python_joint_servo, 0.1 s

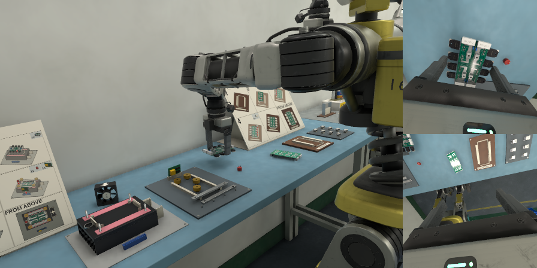R joints -6 120 33 123 -51 93 -136, 298 -286 362, 0 0 -100, 0 -100 0, 110. L joints 86 1 -109 58 97 -72 139, 519 -4 63, 0 1 -100, -99 12 0, 95. Torso joints 432. Base. Camera -232 709 428, 73 -62 -28, -66 -75 -7
right.servo_j([-0.098, 2.091, 0.577, 2.142, -0.892, 1.630, -2.368])
right.gripper.move(0.110)
left.servo_j([1.505, 0.024, -1.907, 1.007, 1.692, -1.253, 2.425])
left.gripper.move(0.095)
torso.move(0.432)
base.move(0.000, 0.000, 0.000)

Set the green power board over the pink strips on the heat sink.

right.servo_j([-0.099, 2.092, 0.577, 2.143, -0.892, 1.628, -2.367])
left.servo_j([1.581, 0.202, -1.884, 1.230, 1.691, -1.284, 2.474])
left.gripper.move(0.086)
